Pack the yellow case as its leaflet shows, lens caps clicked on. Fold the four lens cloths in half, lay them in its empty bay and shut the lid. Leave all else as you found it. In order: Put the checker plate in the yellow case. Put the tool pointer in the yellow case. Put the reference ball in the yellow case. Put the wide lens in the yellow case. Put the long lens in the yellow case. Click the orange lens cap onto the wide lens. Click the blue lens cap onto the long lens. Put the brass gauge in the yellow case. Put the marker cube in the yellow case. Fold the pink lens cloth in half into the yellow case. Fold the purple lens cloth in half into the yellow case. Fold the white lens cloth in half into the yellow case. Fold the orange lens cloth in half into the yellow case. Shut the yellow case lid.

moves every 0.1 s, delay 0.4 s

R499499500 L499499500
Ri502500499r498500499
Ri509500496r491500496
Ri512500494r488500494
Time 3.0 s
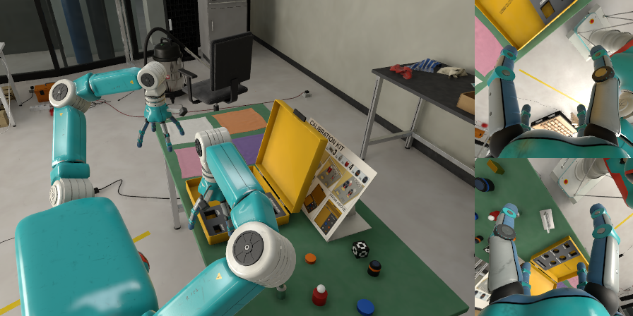C534 R480658420500600500449501586126t500427623i572500623m500572623r428500623e503618353 L432649501500600500550500414126t500573623i573500623m500427623r427500623e363616510

Ri519500488r481500488
Ri515500490r485500490
Ri511500492r489500492
Ri506500495r494500495
hold
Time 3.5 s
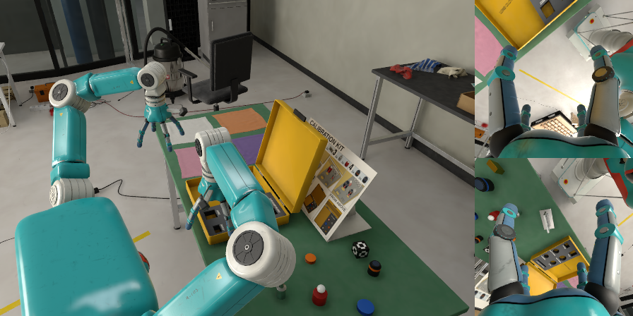C534 R480658420500600500449501586126t500427623i581500619m500572623r419500619e503618353 L432649502500600500550500414126t500573623i573500623m500427623r427500623e363616510

Rt500501500m500499500
R500500499500502500500t500509500m500491500
R501501500500504500500t500512500m500488500
R501504502500507500500t500511500m500489500
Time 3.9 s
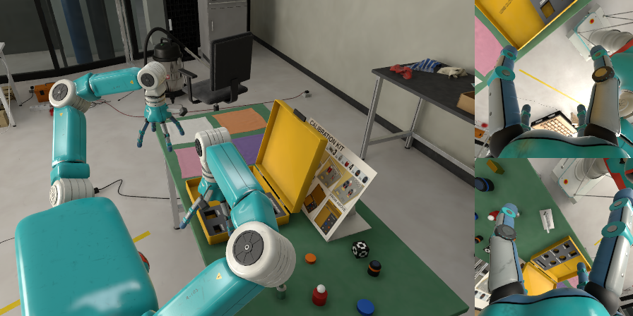C534 R480658420500600500449501586126t500427623i595500610m500572623r405500610e503618353 L432649502500600500550500414126t500573623i573500623m500427623r427500623e363616510

R502506503500510500500t500508499m500490499
R503509503500513500500t500506500m500490500
R503511504500516500500t500505500m500489500
R503512505500518500500t500506500m500488500
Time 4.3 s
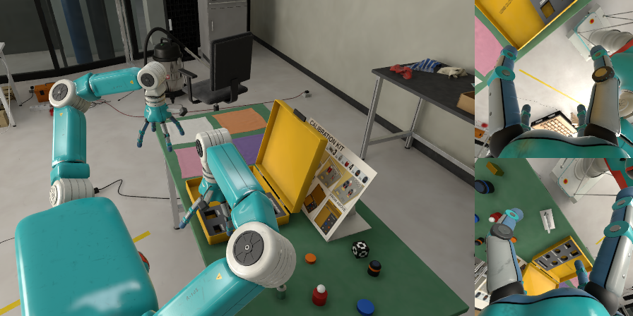C534 R480659420500600500451501587116t500435624i596500609m500564624r404500609e503618353 L432649502500600500550500414126t500573623i573500623m500427623r427500623e363616510

R503512505500519500500t500507500m500489500
R504513505500518500500t500508500m500489500e499499501
R504512504500518500500t500508500m500488500
R504512504500518500500t500507500m500488500
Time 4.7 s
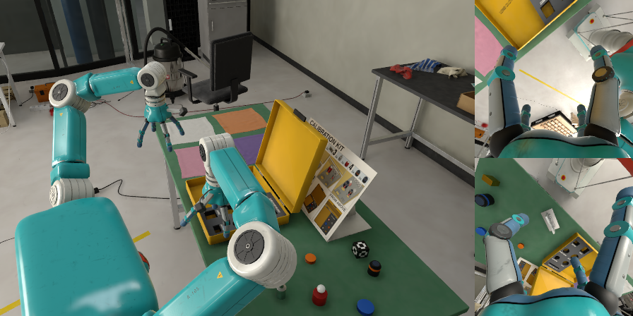C534 R482663422500600500469500595094t500444623i596500609m500552623r404500609e504619354 L432649502500600500550500414126t500573623i573500623m500427623r427500623e363616510

R504512505500518500500t500507500m500487500
R504512505500518499500t500511500m500487500
R504512505501518499500t500512500m500494500
R504513505501518500500t500512500m500495500 L499498499
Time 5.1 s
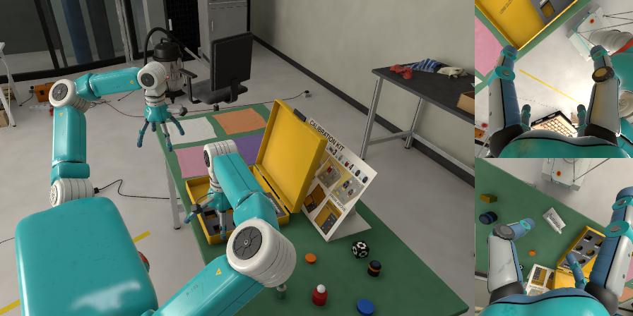C534 R483669424500600499496501600072t500454623i596500609m500539623r404500609e503619355 L432649502500600500550500414126t500573623i573500623m500427623r427500623e363616510

R504512505500518500500t500512500
R504512505500519500500t500506498i499500501m500488496r501500501e498500505
R503512505500519500500t500503500i501500500m500499500r499500500e498500504
R503512504500518500500t500502500m500501500e499501504
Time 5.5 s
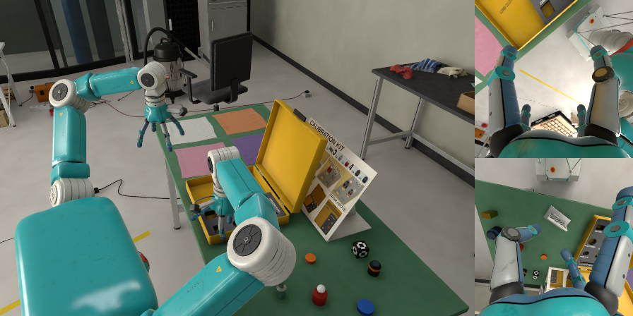C534 R486675427501600500526500597045t500467623i596500609m500525624r404500609e504620356 L432649502500600500550500414126t500573623i573500623m500427623r427500623e363616510

R504513504500518500500e499502505
R504512505500518500500e499502505
R504512505500518500500e499502505
R504512505501518500500
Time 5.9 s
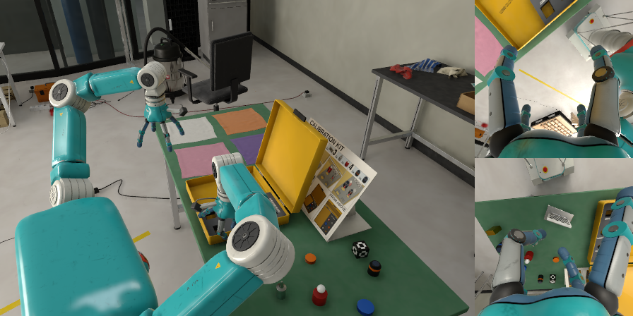C534 R487680429500600500549500587030t500475622i596500609m500519622r404500609e503621358 L432649502500600500550500414126t500573623i573500623m500427623r427500623e363616510

R504512505501518500500
R504512504500518500500
R503512504500518500500
R503512504500518500500
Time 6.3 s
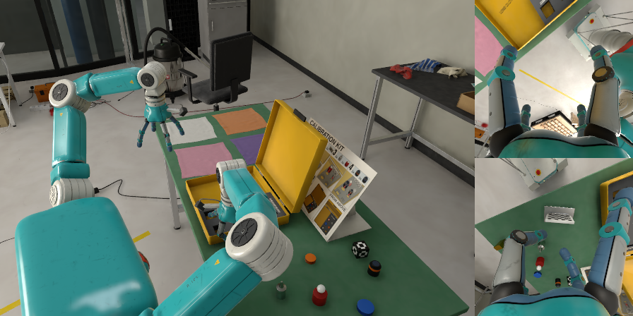C534 R490687431500600499573500568032t500477623i595500610m500522623r405500610e503621360 L432649501500600500550500414126t500573623i573500623m500427623r427500623e363616510

R502511503500518500500
R502513503500518500500e497500506
R502516503500518500500
R502518503500518499500
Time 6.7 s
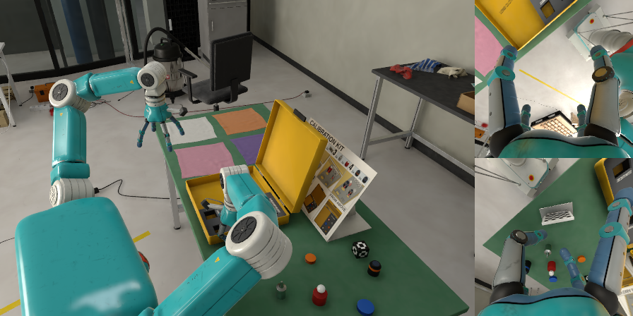C534 R491692433500600500587500549032t500477623i595500610m500523623r405500610e503623363 L432649501500600500550500414126t500573623i573500623m500427623r427500623e363616510

R502521502500518500500
R501519500501517500500
R500516499500514500500
R499512500500511500500
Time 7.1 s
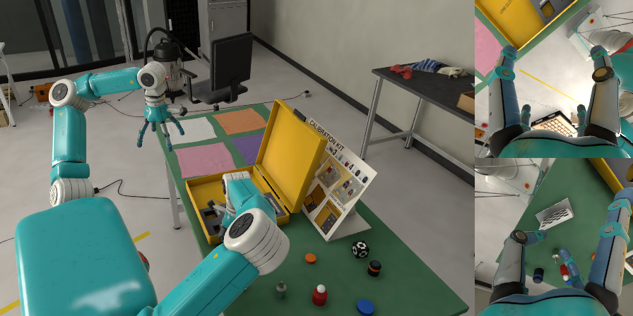C534 R493700434500600499598500520032t500477623i595500610m500523623r405500610e502624366 L432649501500600500550500414126t500573623i573500623m500427623r427500623e363616510

R499509500500508500500
R499504499500505500500
R499501499
hold
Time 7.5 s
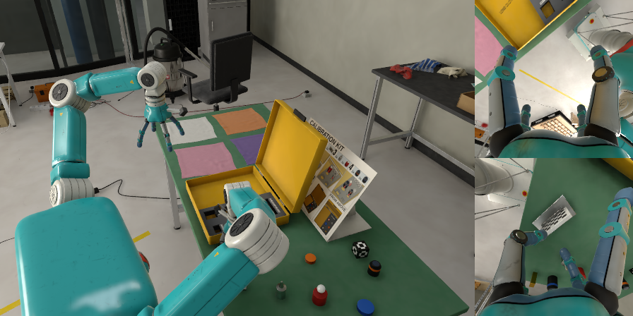C534 R493708435500600500600500497032t500477623i595500610m500523623r405500610e502626368 L432649501500600500550500414126t500573623i573500623m500427623r427500623e363616510

hold
hold
hold
hold
R499497499
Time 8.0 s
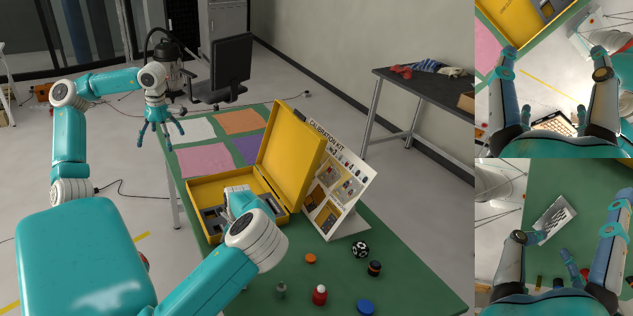C534 R493710435500600500600500491032t500477623i595500610m500523623r405500610e502627369 L432649501500600500550500414126t500573623i573500623m500427623r427500623e363616510

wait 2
Ri501500499r499500499
R499501500t500501500i502500498r498500498
R499504500t500501500i501500499r499500499
R499508499t500504499m500494498
R499511499t500503500m500497500e499503504
R499515500t500505498i501500499m500492497r499500499
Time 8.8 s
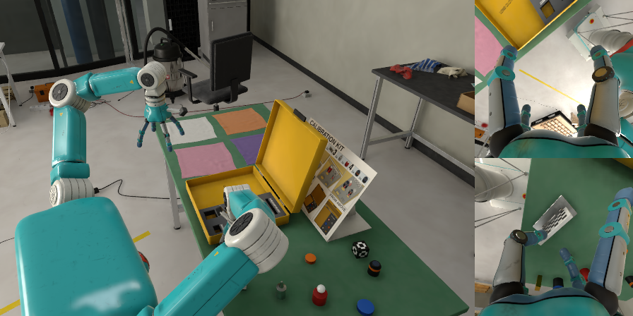C534 R493710435500600500600500491032t500477623i595500610m500523623r405500610e502627369 L432649501500600500550500414126t500573623i573500623m500427623r427500623e363616510

R499517500t500502501i502500498m500499501r498500498
R499516499t500502499i501500499m500496499r499500499
R499513499t500506497i499500501m500491496r501500501
R499509500t500501500i502500498m500499500r498500498
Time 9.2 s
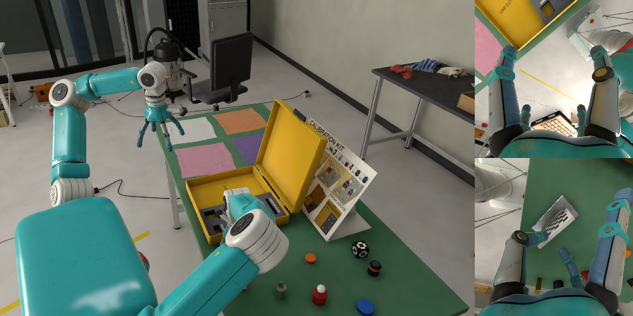C534 R493712435500600500600500491027t500479623i595500610m500520622r405500610e502628370 L432649501500600500550500414126t500573623i573500623m500427623r427500623e363616510

R499506500t500503499i501500499m500496498r499500499
Rt500497502i503500497m500504502r497500497
Rt500497502m500505503
Rm500505503
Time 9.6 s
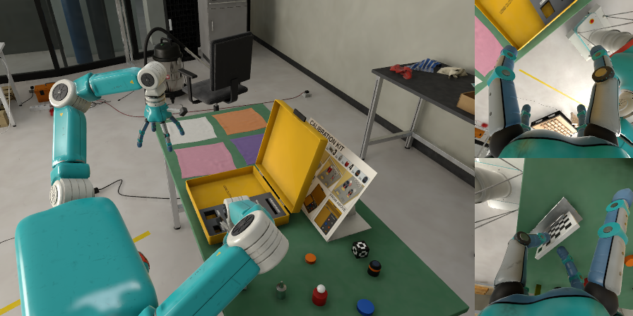C534 R493720435500600500600500491017t500484621i594500611m500514621r406500611e503631372 L432649501500600500550500414126t500573623i573500623m500427623r427500623e363616510

Rr498500498
Rt500504500m500497500r497500497
Rt500505500m500495500
Rt500505500m500495500r497500497
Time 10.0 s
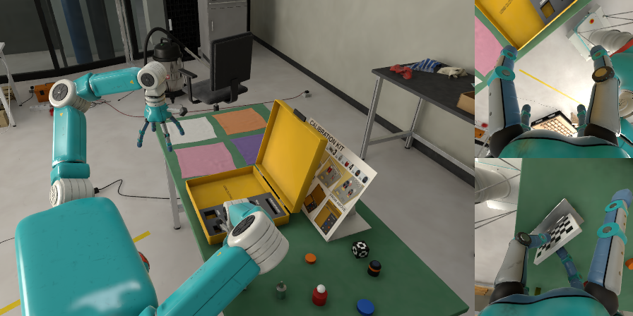C534 R492722435500600500600500491016t500485622i593500611m500514621r407500611e503632373 L432649501500600500550500414126t500573623i573500623m500427623r427500623e363616510

Rt500505500m500495500
Rt500505500m500495500
Rt500505500m500495500
Rt500505500m500494500
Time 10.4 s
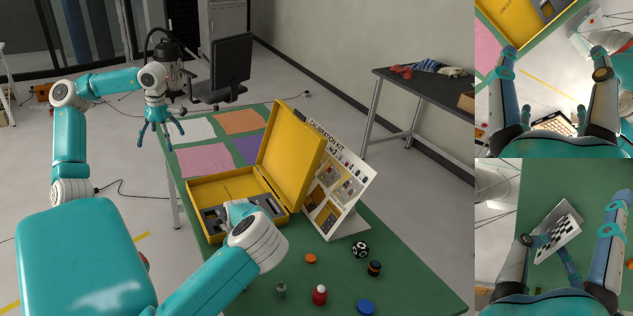C534 R492722435500600500600500491015t500486623i593500611m500514623r407500611e503632373 L432649501500600500550500414126t500573623i573500623m500427623r427500623e363616510

Rt500503498m500496497
Rt500507495i501500499m500488493r498500498
Rt500512491i498500502m500482487r501500501
Rt500513491i496500504m500481487r504500503
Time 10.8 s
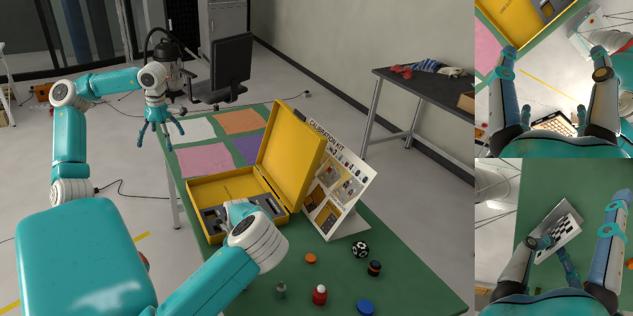C534 R492722435500600500600500491006t500491624i593500611m500510624r407500612e503632373 L432649501500600500550500414126t500573623i573500623m500427623r427500623e363616510

Rt500513492i495500504r504500503
Ri495500504r504500503
Ri495500503r505500503
Ri497500502
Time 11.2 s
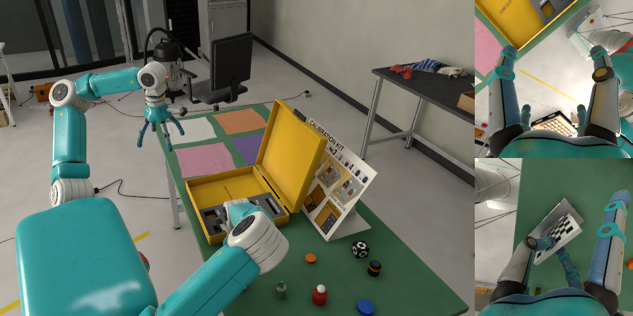C534 R492722435500600500600500491003t500492622i591500613m500508623r409500613e503632373 L432649501500600500550500414126t500573623i573500623m500427623r427500623e363616510

hold
R500496500i496500502r505500503
R500494500
R500490499
R499488499i496500502r503500501
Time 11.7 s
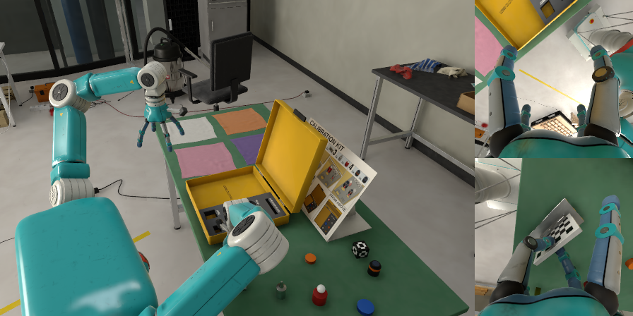C534 R492722435500600500600500491003t500492622i585500617m500508622r415500617e503632373 L432649501500600500550500414126t500573623i573500623m500427623r427500623e363616510

R499484500
R499482500i496500502r502500501
R500481500500498499500r503500501
R500481500500495500500e497491496
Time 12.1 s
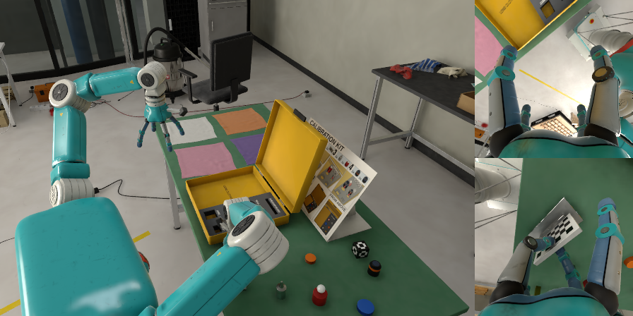C534 R493721435500600500600500491003t500492622i581500619m500508622r419500620e503631372 L432649501500600500550500414126t500573623i573500623m500427623r427500623e363616510

R501481501500490500500
R502481501500485500500i498500501
R502482501500482500500
R503482501500482500500
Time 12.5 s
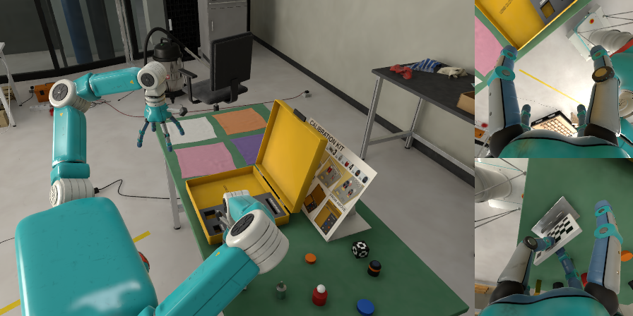C534 R493714435500600500600500492003t500492622i578500621m500508622r422500621e502628370 L432649501500600500550500414126t500573623i573500623m500427623r427500623e363616510

R503483501500484500500
R501486501500487500500
R500490501500490500500
R501492501500493500500
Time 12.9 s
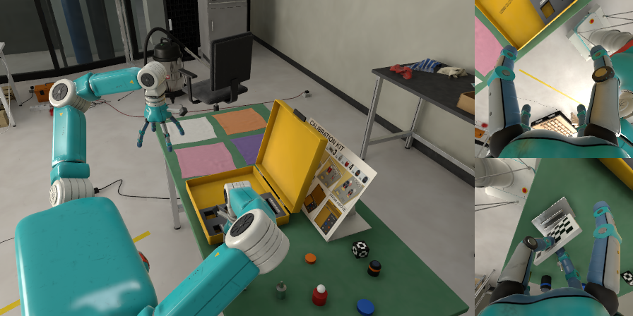C534 R493706435500600500599500512003t500492622i576500622m500508622r425500622e503627368 L432649501500600500550500414126t500573623i573500623m500427623r427500623e363616510

hold
hold
R499498499
hold
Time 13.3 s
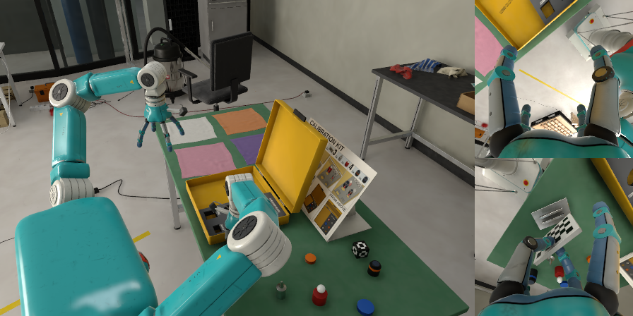C534 R494701436500600500595500532003t500492622i576500622m500508622r425500622e503627367 L432649501500600500550500414126t500573623i573500623m500427623r427500623e363616510

hold
B500500506
B500500516
B500500529
R498498500 B500501541
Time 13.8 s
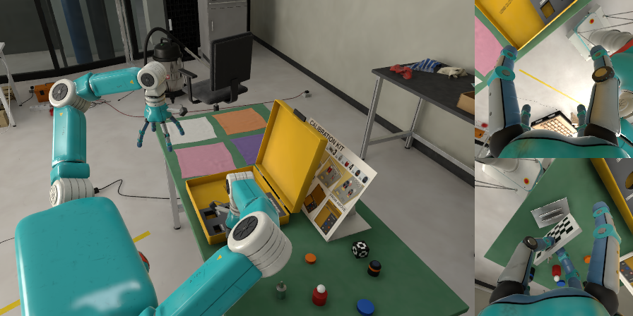C534 R495700436500600500594500535003t500492622i576500622m500508622r425500622e503627367 L432649501500600500550500414126t500573623i573500623m500427623r427500623e363616510

L498499500 B500502551
R499499501 B500504558
L499499500 B500505566
B500507570
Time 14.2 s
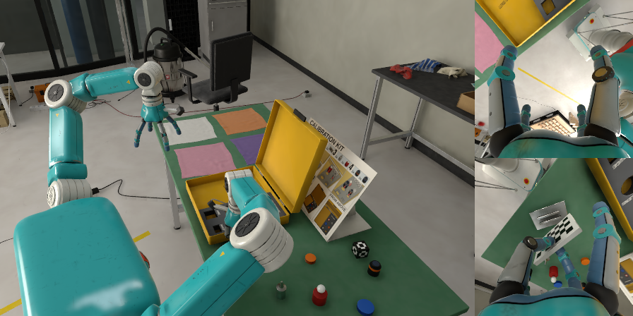C534 R493700439500600500592501538003t500492622i575500622m500508622r425500622e504627371 L428649502500600500554500416126t500573623i573500623m500427623r427500623e358616508

B500510574
B501512576
R499499500 L499499500 B501514578
R499499500501499500500 B502517576
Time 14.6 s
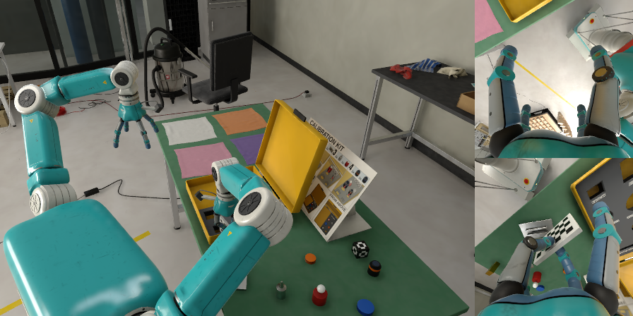C534 R483700453500600500584500554003t500492622i575500622m500508622r425500622e507627388 L408649504500600500567500426126t500573623i573500623m500427623r427500623e339616498

B503519571
R500499500500500500500 B503522561
B502524551
B502526544
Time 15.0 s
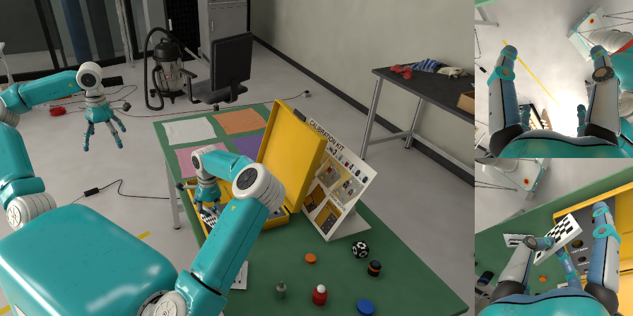C534 R468700469500600500570500571003t500492622i575500622m500508622r425500622e505627410 L383649501500600500582500443126t500573623i573500623m500427623r427500623e317616480

L500499500 B502528539
B502529529
B501530515
L502498499 B501531505
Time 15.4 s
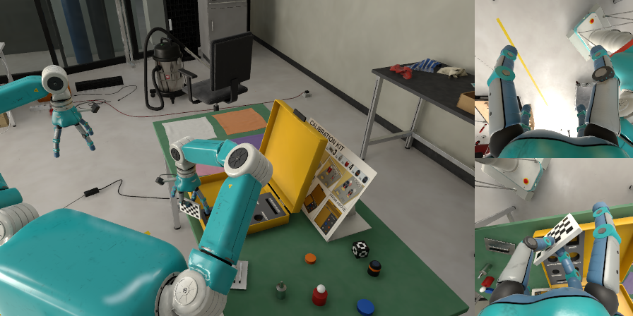C534 R453700480500600500555500583003t500492622i575500622m500508622r425500622e500627430 L363649496500600500591500459126t500573623i573500623m500427623r427500623e301616461

B506532503
B516532499
R500499501 B528532486
B539531481
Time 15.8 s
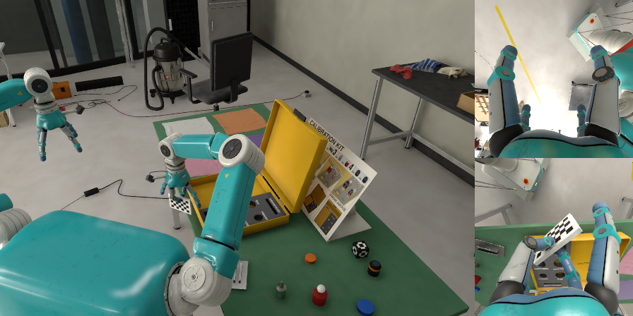C534 R444700486500600500546500589003t500492622i575500622m500508622r425500622e497627440 L353649492500600500595500469126t500573623i573500623m500427623r427500623e296616452

L502500503 B548530480
B555529480
B561528479
R501499500 B564527478
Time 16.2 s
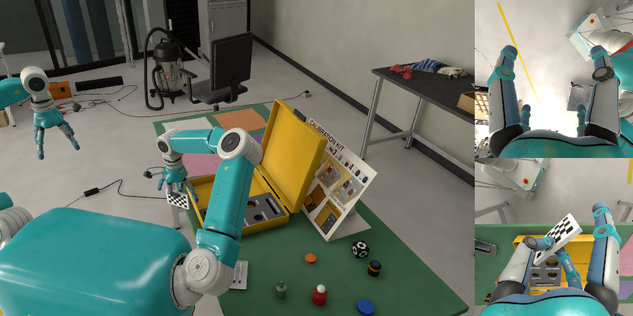C534 R441699491500600500543500590003t500492622i575500622m500508622r425500622e497627450 L350648494500600501596500473126t500573623i573500623m500427623r427500623e295616455

B564526478
B562525478
B558524478
B551523478
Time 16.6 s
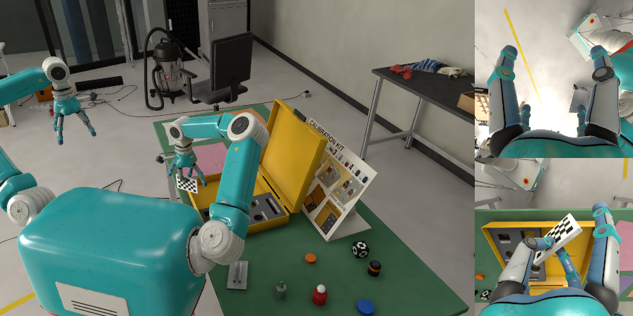C534 R447699516500600500542500591003t500492622i575500622m500508622r425500622e503627473 L357649519500600500596500474126t500573623i573500623m500427623r427500623e301616477

B542523477
B532522477
L500498497 B520522476
B508522475
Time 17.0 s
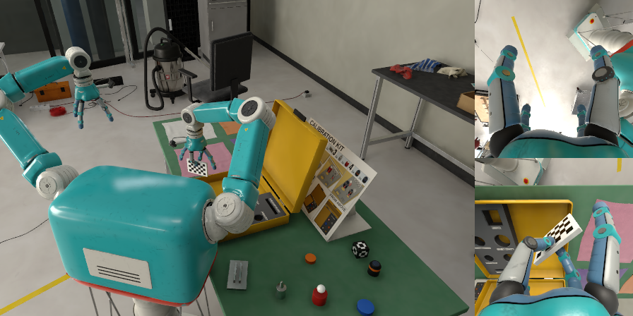C534 R454700542500600500542500591003t500492622i575500622m500508622r425500622e510627499 L364649545500600500597500474126t500573623i573500623m500427623r427500623e308616502

B502522468
B499520473
B499519468
B499518461
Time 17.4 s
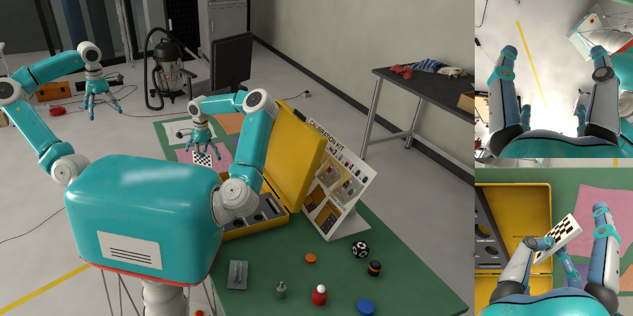C534 R458700555500600500542500591003t500492622i575500622m500508622r425500622e513627512 L367649557500600500597500474126t500573623i573500623m500427623r427500623e312616515

B499517451
R501499499 L501499500 B498516442
R501499499500501500500 B498514436
B499511432
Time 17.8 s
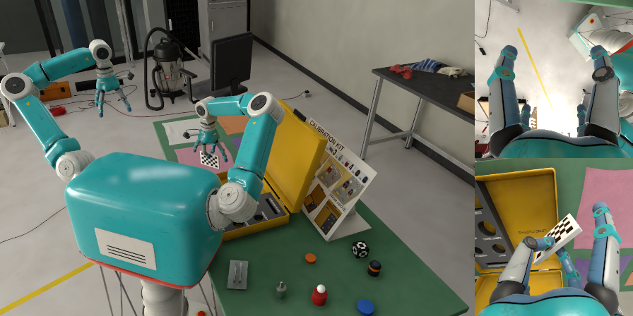C534 R465700553500600500549500587003t500492622i575500622m500508622r425500622e517627504 L375649563500600500594500466126t500573623i573500623m500427623r427500623e317616526

B500509428
L501499500 B500507422
B501505420
R500498499 B502502425
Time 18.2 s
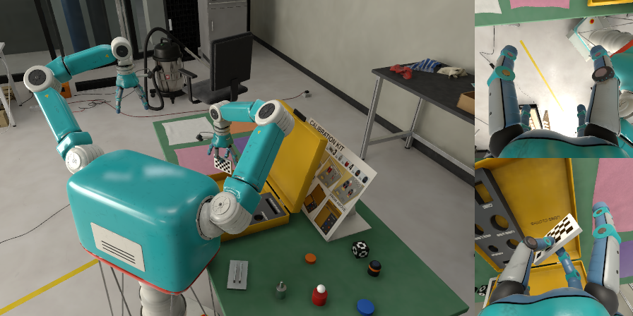C534 R479700545500600500563500578003t500492622i575500622m500508622r425500622e523627487 L392649569500600500587500451126t500573623i573500623m500427623r427500623e329616544

B502500428
B502498432
B502495440
B502493450
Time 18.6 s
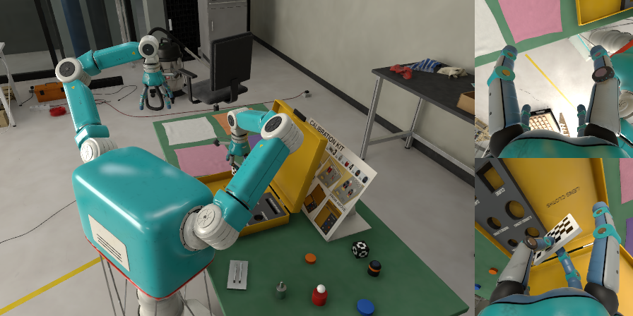C534 R497700529500600500580500560003t500492622i575500622m500508622r425500622e526627465 L418649574500600500573500432126t500573623i573500623m500427623r427500623e349616562

L499499500 B501491461
B501490472
B501488483
R499498501 L498498500
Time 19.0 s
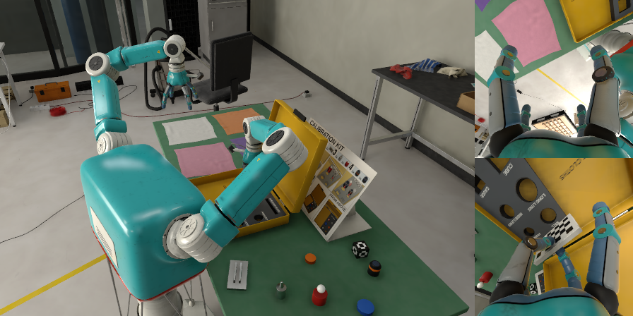C534 R509700514500600500590500543003t500492622i575500622m500508622r425500622e525627446 L441649573500600500558500419126t500573623i573500623m500427623r427500623e371616576

hold
L497498499
R499499499500499500500
R500499499
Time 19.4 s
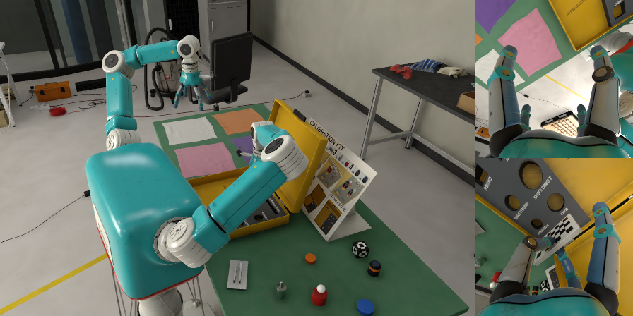C534 R514700507500600500594500535003t500492622i575500622m500508622r425500622e523627438 L451649572500600500551500414126t500573623i573500623m500427623r427500623e382616581

hold
hold
hold
hold
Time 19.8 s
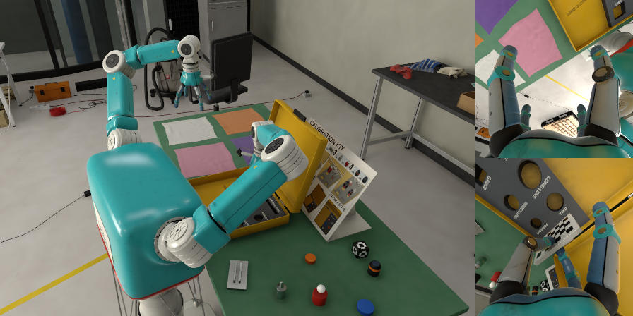C534 R515700508500600500594500535003t500492622i575500622m500508622r425500622e524627438 L451649573500600500550500414126t500573623i573500623m500427623r427500623e382616581

hold
R502500500 B500500500
R505503500
R508506501
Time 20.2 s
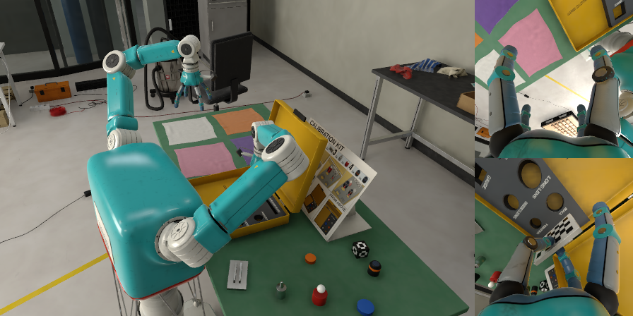C534 R514700508500600500593500536003t500492622i575500622m500508622r425500622e524627438 L451649573500600500551500414126t500573623i573500623m500427623r427500623e382616581

R509506501
R512509501 L499498498
R516513502
R516514503 L501499500
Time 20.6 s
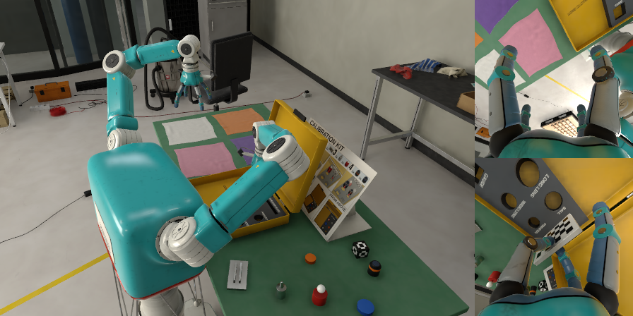C534 R516701508500600500593500536003t500492622i575500622m500508622r425500622e525628439 L452649573500600500551500414126t500573623i573500623m500427623r427500623e382616581

R514514502
R509514501
R505513500
R502510500
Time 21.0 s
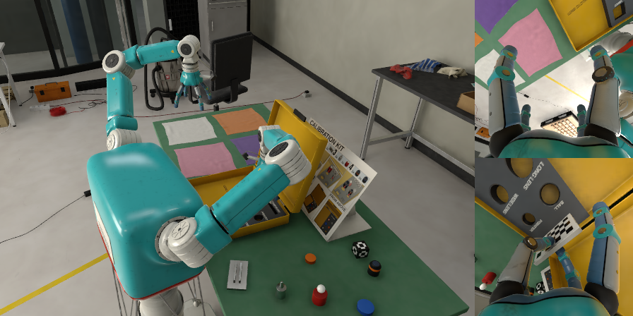C534 R520704509500600500593500536003t500492622i575500622m500508622r425500622e526631439 L451649573500600500551500414126t500573623i573500623m500427623r427500623e382616581

R500506500
R499502500
hold
hold
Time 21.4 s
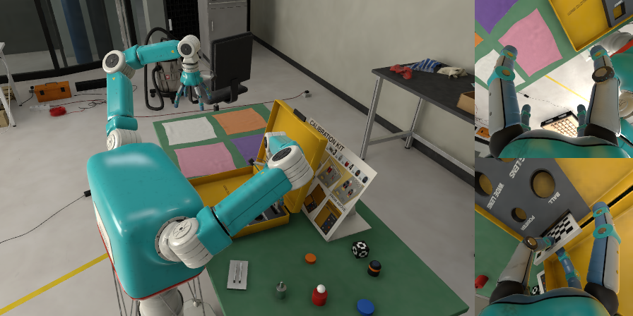C534 R525711510499600500593501536003t500492622i575500622m500508622r425500622e528636440 L451649573500600500551500414126t500573623i573500623m500427623r427500623e382616581

R499499499
R499501500
R499503500500501500500
R499504500 L498499500
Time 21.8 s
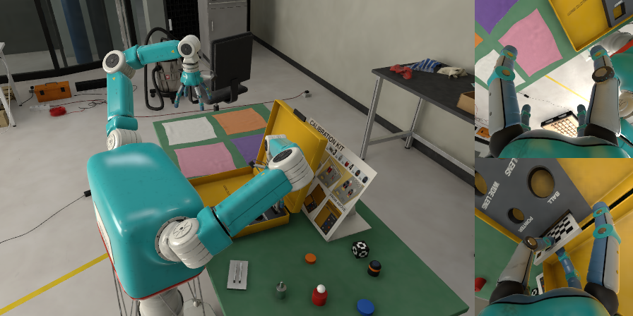C534 R526714510499600500593500536003t500492622i575500622m500508622r425500622e529637441 L451649573500600500551500414126t500573623i573500623m500427623r427500623e382616581

R499504500e498500503
R499504499
R499504500
R499504500
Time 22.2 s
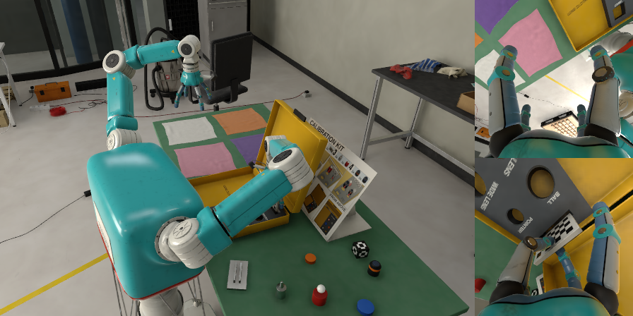C534 R526715510499600500594500535003t500492622i575500622m500508622r425500622e529638441 L452649573500600500551500414126t500573623i573500623m500427623r427500623e382616581

R499504499
R499504499
R500504499
R500504500
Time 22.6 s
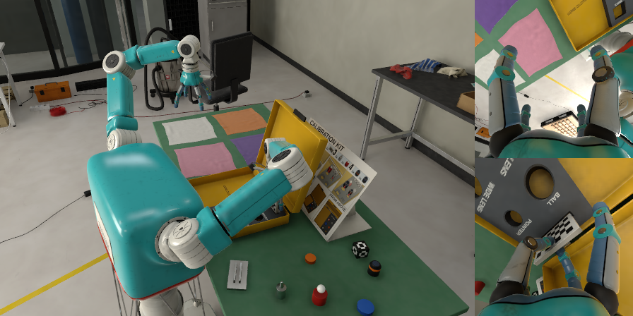C534 R526717510499600500594501535003t500492622i575500622m500508622r425500622e528638442 L451649573500600500551500414126t500573623i573500623m500427623r427500623e382616581

R499504500
R499504500
R499503499
R500502499
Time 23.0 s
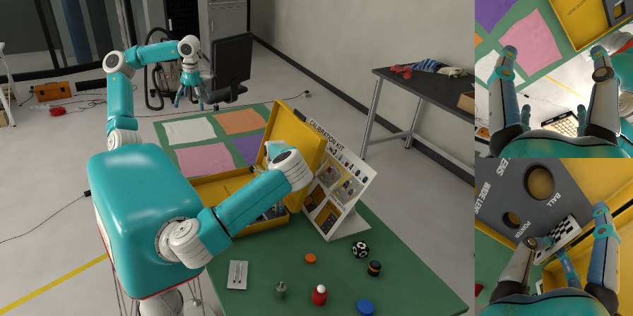C534 R526720510499600500594501535003t500492622i575500622m500508622r425500622e529640442 L451649573500600500551500414126t500573623i573500623m500427623r427500623e382616581

hold
R499500500
R499501500
R499501499
